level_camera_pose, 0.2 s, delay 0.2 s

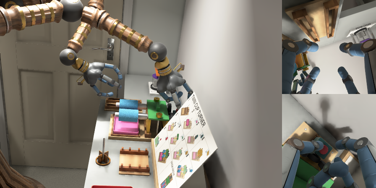R 240 678 1318, 46 89 0, 3 -1 -100, 44, tips 0 -32 179, 35 0 179, 0 32 179, 26 0 113. L -72 696 1529, 81 54 21, -43 31 85, 76, tips 0 48 178, 48 0 178, 0 -48 178, -47 0 179. Base. Camera 826, 4 43 90, 100 -9 0
R560669579546589500503499400044t500500500i500500500m500500500r500500500 L482674632581554521457531585076t500500500i500500500m500500500r500500500 B500500500

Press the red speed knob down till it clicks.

R561669575525597500503499400044m500499500 Lt500499500
